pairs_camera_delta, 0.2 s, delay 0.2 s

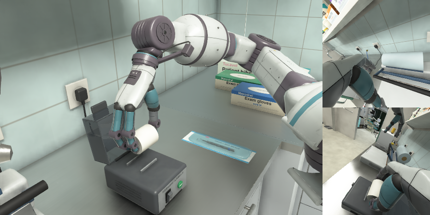R -44 72 649, 13 92 36, -61 37 -70, 55, tips 22 20 153, 30 95 154, 6 95 154. L -272 109 270, 4 90 43, 99 -10 10, 119, tips 22 14 152, 30 -130 154, 6 -130 154. Camera 493, -4 -90 -43

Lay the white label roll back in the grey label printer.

R: position x=-8 y=+14 z=+1 rotation rx=+0.2 ry=-0.3 rz=+0.9 grip=-15 thumb thumb_x=+2 thumb_y=+18 thumb_z=-2 index index_x=+0 index_y=-12 index_z=-2 middle middle_x=+0 middle_y=-7 middle_z=-1 | L: position x=+1 y=+0 z=-1
